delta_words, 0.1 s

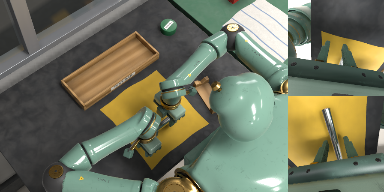R 124 1311 666, 0 100 0, 64 0 -77, 40. L 39 1280 534, 1 100 1, -65 -1 76, 32. Base. Camera 1363, 3 87 50, 100 -3 0

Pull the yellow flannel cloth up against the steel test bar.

R right 48 up 1 away 11 tipaway 0 close 4 L right 11 down 17 away 1 tipaway 0 B500500500
